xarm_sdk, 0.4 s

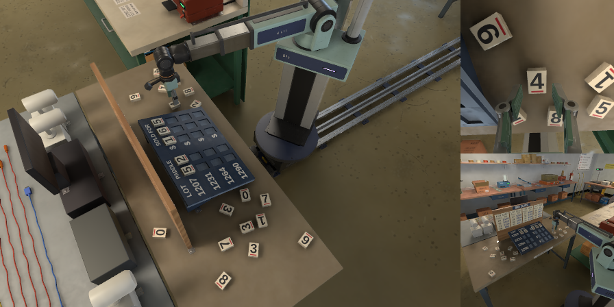R 534 -464 55, 0 0 -100, -54 -84 0, 46. Base. Camera 1271 192 1100, -47 -23 -85, -44 90 0
arm.set_servo_cartesian([534.0, -464.5, 54.9, -179.9, -0.1, -32.9])
arm.set_gripper_position(405)
base.move(0.0, 0.0, 0.0)

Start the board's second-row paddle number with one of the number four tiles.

arm.set_servo_cartesian([534.0, -464.4, 26.2, -180.1, 0.5, -33.4])
